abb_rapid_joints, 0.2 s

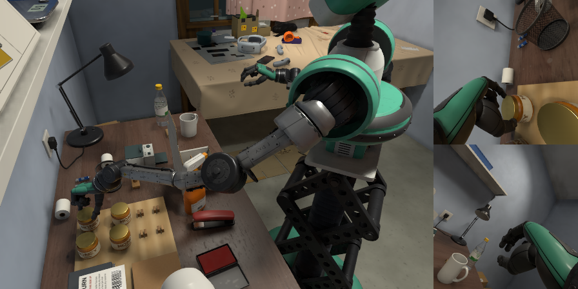R joints -31 54 12 119 12 12 38, 467 -285 265, 75 34 -57, 51 24 82, 13, tips 15 33 124, 24 61 125, 7 61 125, -10 40 66, -22 39 59. L joints 44 36 -28 45 26 -37 -8, 636 510 80, 6 40 -91, -100 4 -5, 30, tips 15 -17 124, 15 -80 125, 6 -43 70, -10 -40 62, -21 -39 56. Torso joints 312. Base. Camera -51 871 821, 40 -70 -58, -87 -50 0
T_ROB_R: MoveAbsJ [-30.9,54.0,12.0,119.0,12.2,12.4,38.1], vmax, fine, tool0;
T_ROB_R: g_MoveTo 13.2;
T_ROB_R: Set_thumb [15.2,32.6,124.3];
T_ROB_R: Set_index [24.1,60.8,125.1];
T_ROB_R: Set_middle [6.6,60.7,125.1];
T_ROB_R: Set_ring [-10.0,40.3,65.8];
T_ROB_R: Set_little [-21.6,39.4,59.5];
T_ROB_L: MoveAbsJ [44.2,36.0,-27.7,45.2,26.4,-37.3,-8.2], vmax, fine, tool0;
T_ROB_L: g_MoveTo 30.1;
T_ROB_L: Set_thumb [15.2,-16.7,124.3];
T_ROB_L: Set_index [15.0,-80.1,125.3];
T_ROB_L: Set_middle [6.3,-43.5,69.5];
T_ROB_L: Set_ring [-9.7,-39.8,61.9];
T_ROB_L: Set_little [-21.1,-39.4,55.9];
Set_torso [312.3];
Set_base [0.0,0.0,0.0];

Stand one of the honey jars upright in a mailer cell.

T_ROB_R: MoveAbsJ [-31.1,54.0,12.1,119.0,12.2,12.5,38.1], vmax, fine, tool0;
T_ROB_R: g_MoveTo 13.4;
T_ROB_R: Set_thumb [15.2,32.7,124.3];
T_ROB_R: Set_index [24.1,60.9,125.1];
T_ROB_R: Set_middle [6.6,60.8,125.1];
T_ROB_R: Set_ring [-10.1,40.1,65.5];
T_ROB_R: Set_little [-20.9,39.3,58.7];
T_ROB_L: MoveAbsJ [43.0,38.8,-26.7,52.7,26.5,-42.8,-6.6], vmax, fine, tool0;
T_ROB_L: g_MoveTo 15.2;
T_ROB_L: Set_thumb [16.2,-40.5,119.4];
T_ROB_L: Set_index [17.1,-56.5,121.3];
T_ROB_L: Set_middle [6.3,-43.5,66.6];
T_ROB_L: Set_ring [-9.8,-39.8,58.9];
T_ROB_L: Set_little [-20.9,-39.4,54.6];
Set_base [0.1,-0.1,0.0];
